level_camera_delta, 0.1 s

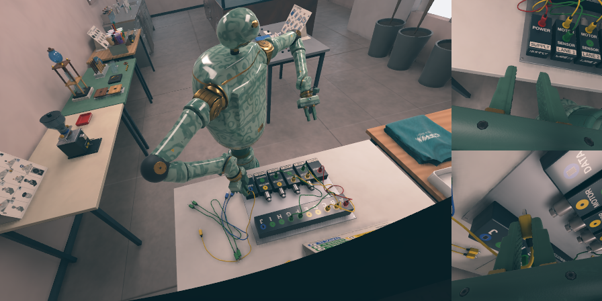R -12 835 496, 32 94 -9, 28 0 96, 14. L 392 776 906, 12 64 -76, -99 0 -16, 26. Base. Camera 985, -9 73 68, 99 13 0

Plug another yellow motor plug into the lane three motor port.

R534504524496480481486 L500500500
